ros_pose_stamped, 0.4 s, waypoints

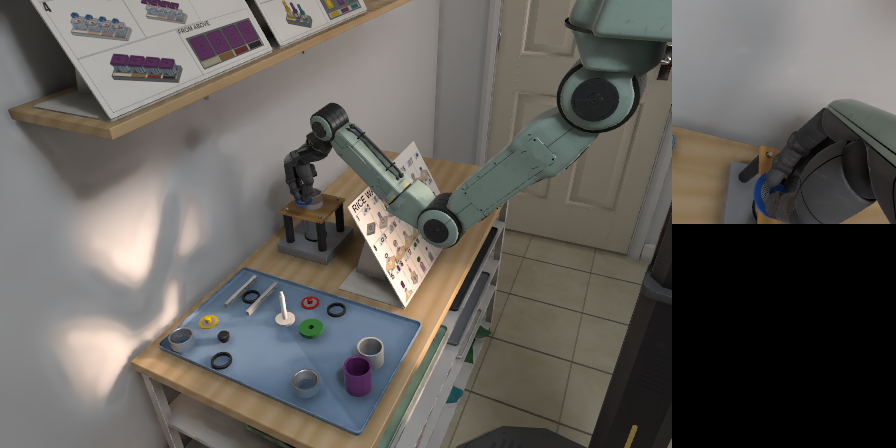R 741 15 223, -1 0 -100, 96 -29 -1, 5, tips 19 42 148, 31 65 149, 8 66 149, -13 51 69. Base. Camera -70 902 877, 53 -66 -53, -80 -59 -6
pose: {position: {x: 0.7414, y: 0.0154, z: 0.2229}, orientation: {x: -0.804, y: -0.595, z: 0.003, w: 0.004}}
gripper: {position: 0.0048}
thumb: {thumb_x: 0.0194, thumb_y: 0.0420, thumb_z: 0.1481}
index: {index_x: 0.0307, index_y: 0.0654, index_z: 0.1494}
middle: {middle_x: 0.0078, middle_y: 0.0662, middle_z: 0.1494}
ring: {ring_x: -0.0133, ring_y: 0.0510, ring_z: 0.0692}
base: {forward: 0.0000, left: 0.0000, turn_left: 0.000}

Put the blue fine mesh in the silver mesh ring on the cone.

pose: {position: {x: 0.7802, y: -0.0566, z: 0.2207}, orientation: {x: -0.804, y: -0.594, z: 0.001, w: 0.001}}
gripper: {position: 0.0000}
thumb: {thumb_x: 0.0205, thumb_y: 0.0456, thumb_z: 0.1466}
index: {index_x: 0.0304, index_y: 0.0631, index_z: 0.1486}
middle: {middle_x: 0.0079, middle_y: 0.0646, middle_z: 0.1485}
ring: {ring_x: -0.0133, ring_y: 0.0511, ring_z: 0.0692}
base: {forward: -0.0001, left: 0.0000, turn_left: 0.000}
